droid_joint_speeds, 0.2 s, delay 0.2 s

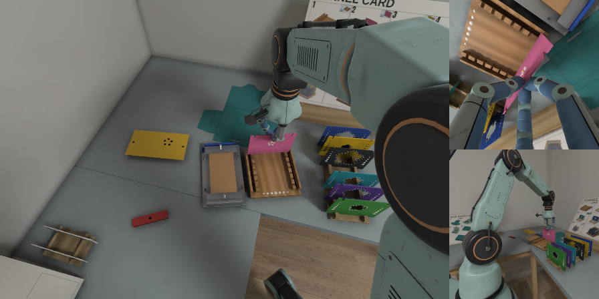R joints 27 12 97 5 60 2, 413 -210 122, 0 -2 -100, 85 -52 1, 0, tips 0 -9 147, 6 5 146, -6 5 146. Torso joints 155. Base. Camera 168 127 638, 45 -32 -83, -58 -81 0

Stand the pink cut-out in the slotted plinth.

[0.00, 0.04, 0.02, 0.00, -0.05, 0.00, 1.00, 0.000, 0.000, 0.000, 0.000, 0.000, 0.000, 0.000, 0.000, 0.000, 0.000, 0.000, 0.000, 0.00]
